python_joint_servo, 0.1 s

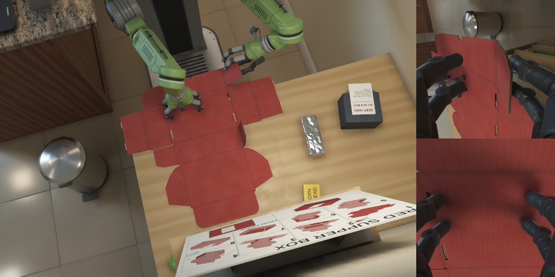R joints -18 6 44 51 43 -124 -29, 534 -50 17, 1 0 -100, 0 100 0, 90, tips 18 -53 147, 18 53 146, -18 53 146, -18 -53 146. L joints 22 -15 63 44 106 -147 -48, 440 163 59, -8 -76 -65, 7 64 -76, 51, tips 18 33 147, 18 -33 147, -18 -33 147, -18 35 147. Torso joints 772. Base. Camera 1058 0 1253, -30 0 -95, 26 96 -8
right.servo_j([-0.313, 0.104, 0.759, 0.889, 0.757, -2.165, -0.502])
right.gripper.move(0.090)
right.move_thumb(0.018, -0.053, 0.147)
right.move_index(0.018, 0.053, 0.146)
right.move_middle(-0.018, 0.053, 0.146)
right.move_ring(-0.018, -0.053, 0.146)
left.servo_j([0.387, -0.261, 1.092, 0.770, 1.855, -2.574, -0.840])
left.gripper.move(0.051)
left.move_thumb(0.018, 0.033, 0.147)
left.move_index(0.018, -0.033, 0.147)
left.move_middle(-0.018, -0.033, 0.147)
left.move_ring(-0.018, 0.035, 0.147)
torso.move(0.772)
base.move(0.000, 0.000, 0.000)

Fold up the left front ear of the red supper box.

right.servo_j([-0.313, 0.108, 0.737, 0.884, 0.741, -2.141, -0.516])
right.gripper.move(0.091)
right.move_thumb(0.018, -0.053, 0.146)
right.move_index(0.018, 0.054, 0.147)
right.move_ring(-0.018, -0.052, 0.147)
left.servo_j([0.325, -0.328, 1.187, 0.795, 1.882, -2.563, -0.759])
left.gripper.move(0.050)
left.move_index(0.018, -0.034, 0.147)
left.move_ring(-0.018, 0.033, 0.147)
